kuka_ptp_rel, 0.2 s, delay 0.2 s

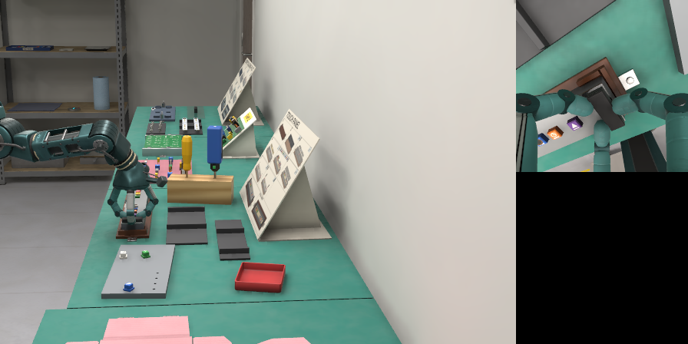R joints 9 25 76 29 -73 134, 571 -25 36, -1 0 -100, -81 -59 1, 23, tips 0 -19 135, 18 10 136, -16 9 135. Torso joints 709. Base. Camera 897 -1750 638, 0 97 -26, 100 1 1

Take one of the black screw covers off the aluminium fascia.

PTP_REL {A1 0.08, A2 -0.04, A3 0.58, A4 -0.05, A5 -0.50, A6 0.19}
GRIP(8.3)
SET_index({index_x 1.1, index_y 0.5, index_z 1.1})
